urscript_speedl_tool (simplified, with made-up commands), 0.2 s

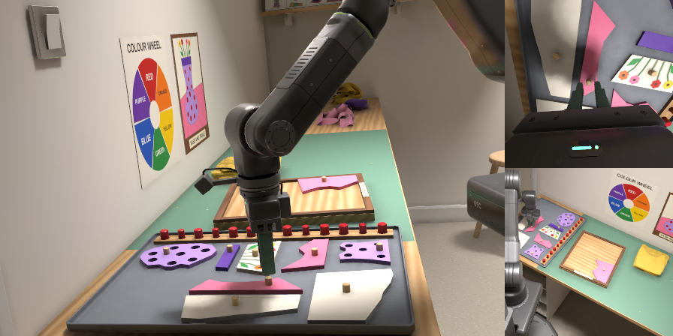R -13 369 886, 0 100 0, -10 0 100, 21. Base. Camera 420, -2 23 97, 99 10 0

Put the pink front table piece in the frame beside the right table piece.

speedl(in_tool([0.001, 0.002, 0.022, 0.00, 0.00, 0.00]), a=5)
rq_move(207)
set_base([0.000, 0.000, 0.00])
